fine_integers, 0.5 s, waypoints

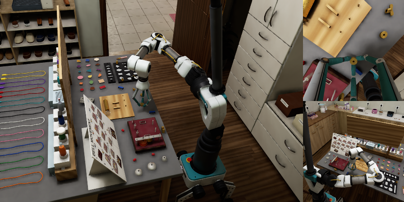R 421 -243 52, 0 0 -100, -99 -13 0, 18, tips 0 -15 198, 13 8 199, -14 8 199. Base. Camera 758 982 1228, -23 -71 -67, -96 26 6
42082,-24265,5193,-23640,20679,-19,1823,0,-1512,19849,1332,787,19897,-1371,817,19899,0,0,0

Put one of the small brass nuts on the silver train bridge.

41017,-16724,7193,-29565,10660,-17,387,0,-427,19485,-161,-114,19297,126,-73,19321,1,-17,-2
